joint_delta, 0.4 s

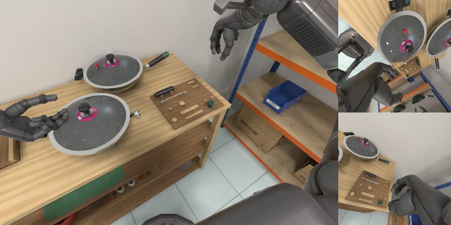R joints 69 69 -41 113 68 -92 39, 453 -361 349, 0 0 -100, 100 -9 0, 26, tips 15 26 124, 24 67 125, 6 68 125, -10 40 66, -21 39 60. L joints 48 59 -39 113 105 -65 145, 445 132 308, 25 -97 0, 0 0 100, 44, tips 15 -18 124, 24 -76 125, 7 -76 125, -10 -40 66, -22 -39 60. Torso joints 386. Base. Head -22 50. Camera 63 -30 633, 60 -24 -77, -38 -93 0

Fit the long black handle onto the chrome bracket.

R471470489458492548480515t500492500i500508500m500508500r500500499l500500500 L500500500500500500500499t500500500i500500500m500500500r500500500l500500500 B500500500
